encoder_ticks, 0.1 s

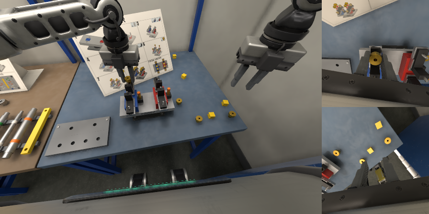R joints 94 72 -77 123 101 -103 -103, 345 -285 187, 0 1 -100, -41 -91 -1, 34. L joints 94 27 -89 91 -87 92 -122, 467 87 135, 0 0 -100, -12 -99 0, 26. Torso joints 380. Base. Head -6 54. Camera 112 -7 423, 58 -6 -81, -10 -100 0
3117,2862,1171,3451,3195,877,882,34,3112,2352,1033,3085,1057,3097,657,26,380,0,0,2048,1983,2667

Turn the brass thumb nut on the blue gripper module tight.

3115,2863,1170,3452,3193,879,881,34,3114,2351,1026,3083,1056,3094,381,0,381,0,0,2048,1983,2665
